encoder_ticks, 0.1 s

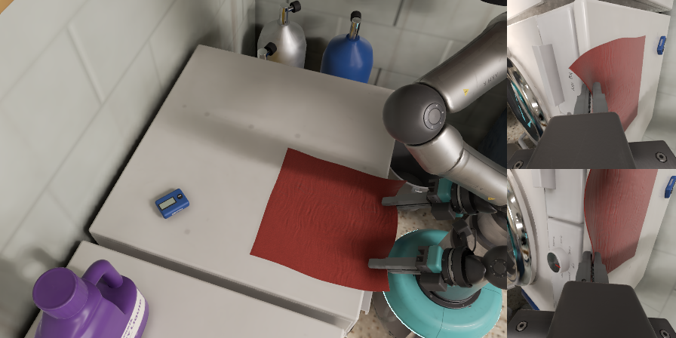R joints 90 -5 -138 132 64 -105 102, 260 -130 861, 53 -55 -64, 45 -46 77, 2. L joints 56 43 -97 127 11 -49 151, 363 -28 859, 53 -55 -65, 46 -46 76, 3. Torso joints 250. Camera 710 142 1684, -23 -49 -84, -90 44 -1
3072,1994,474,3548,2780,854,3209,2,2691,2543,947,3492,2169,1488,3768,3,250

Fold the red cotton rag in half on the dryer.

3073,2004,474,3549,2769,878,3197,1,2700,2539,943,3489,2190,1483,3762,0,250
